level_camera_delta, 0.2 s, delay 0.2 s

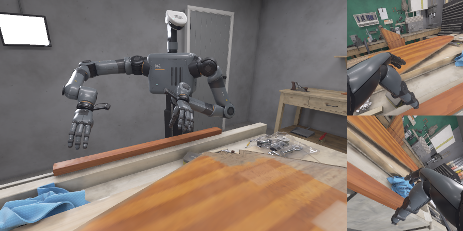R -357 308 633, -12 94 -31, 33 -26 -91, 96, tips 17 -13 122, 29 106 123, 6 107 125, -18 107 121. L 9 286 746, -34 85 -41, -42 25 87, 96, tips 17 13 122, 29 -106 123, 6 -107 125, -18 -107 121. Camera 405, 0 30 95, 100 1 0

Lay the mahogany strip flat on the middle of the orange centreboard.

R498512476500487523500t500500500 L468539543511515494500
